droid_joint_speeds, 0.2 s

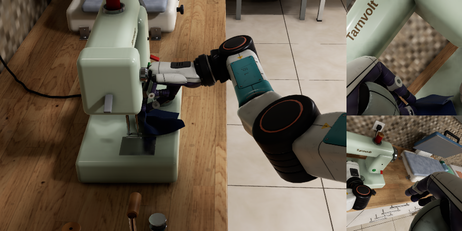R joints 120 30 -77 102 -96 99 -110, 483 -45 460, 0 0 -100, 100 0 0, 93, tips 15 -10 122, 21 103 119, 4 105 123, -13 105 119, -28 101 98. L joints 67 5 -68 46 -11 -87 82, 741 173 105, 26 51 -82, -64 -55 -54, 0, tips 16 -39 123, 24 -51 120, 5 -49 124, -8 -29 64, -17 -31 56. Torso joints 483. Camera -1 705 704, 64 -52 -57, -65 -76 -3

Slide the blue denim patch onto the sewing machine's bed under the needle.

[0.00, 0.00, 0.00, 0.00, 0.00, 0.00, 0.00, 0.00, 0.000, 0.000, 0.000, 0.000, 0.000, 0.000, 0.000, 0.000, 0.000, 0.000, 0.000, 0.000, 0.000, 0.000, 0.000, 0.01, -0.05, -0.04, -0.36, -0.10, 0.34, 0.12, 1.00, 0.005, 0.001, 0.004, 0.000, 0.000, 0.000, 0.000, 0.000, 0.000, 0.000, 0.000, 0.000, 0.000, 0.000, 0.000, 0.000]
